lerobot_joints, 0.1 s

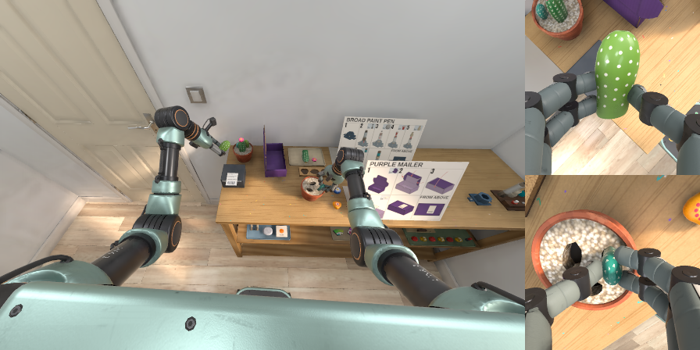R joints 31 6 63 12 -87 134, 609 -262 114, 12 11 -99, -72 -67 -17, 8, tips 0 -15 144, 12 10 146, -12 11 146. L joints 32 8 91 29 -100 51, 632 208 305, 36 -34 -87, -72 -69 -3, 20, tips 0 20 145, 12 -17 145, -12 -17 145. Torso joints 914. Base. Head 3 53. Camera 129 5 817, 60 3 -80, 6 -100 0
{"right_j1.pos": 31.0, "right_j2.pos": 6.0, "right_j3.pos": 62.7, "right_j4.pos": 12.1, "right_j5.pos": -86.8, "right_j6.pos": 134.3, "right_grip.pos": 7, "right_thumb_x.pos": 0.0, "right_thumb_y.pos": -15.2, "right_thumb_z.pos": 144.3, "right_index_x.pos": 11.5, "right_index_y.pos": 9.6, "right_index_z.pos": 145.9, "right_middle_x.pos": -11.5, "right_middle_y.pos": 11.1, "right_middle_z.pos": 145.8, "left_j1.pos": 32.1, "left_j2.pos": 8.5, "left_j3.pos": 91.5, "left_j4.pos": 28.9, "left_j5.pos": -99.9, "left_j6.pos": 51.1, "left_grip.pos": 16, "left_thumb_x.pos": 0.0, "left_thumb_y.pos": 20.3, "left_thumb_z.pos": 144.8, "left_index_x.pos": 11.5, "left_index_y.pos": -16.9, "left_index_z.pos": 144.8, "left_middle_x.pos": -11.5, "left_middle_y.pos": -17.1, "left_middle_z.pos": 145.4, "t1.pos": 913.6, "forward.pos": 0.0, "left.pos": 0.0, "turn_left.pos": 0.0, "pan.pos": 3.2, "tilt.pos": 52.9}

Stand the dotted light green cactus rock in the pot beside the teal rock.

{"right_j1.pos": 31.1, "right_j2.pos": 6.3, "right_j3.pos": 62.2, "right_j4.pos": 12.8, "right_j5.pos": -86.4, "right_j6.pos": 134.1, "right_grip.pos": 0, "right_thumb_x.pos": 0.0, "right_thumb_y.pos": 4.3, "right_thumb_z.pos": 135.3, "right_index_x.pos": 11.5, "right_index_y.pos": -6.4, "right_index_z.pos": 137.9, "right_middle_x.pos": -11.5, "right_middle_y.pos": -9.4, "right_middle_z.pos": 135.3, "left_j1.pos": 32.1, "left_j2.pos": 8.5, "left_j3.pos": 91.5, "left_j4.pos": 28.9, "left_j5.pos": -99.9, "left_j6.pos": 51.1, "left_grip.pos": 4, "left_thumb_x.pos": 0.0, "left_thumb_y.pos": -7.6, "left_thumb_z.pos": 130.8, "left_index_x.pos": 11.5, "left_index_y.pos": 4.4, "left_index_z.pos": 135.6, "left_middle_x.pos": -11.5, "left_middle_y.pos": -0.9, "left_middle_z.pos": 139.3, "t1.pos": 913.6, "forward.pos": 0.0, "left.pos": 0.0, "turn_left.pos": 0.0, "pan.pos": 3.3, "tilt.pos": 52.9}
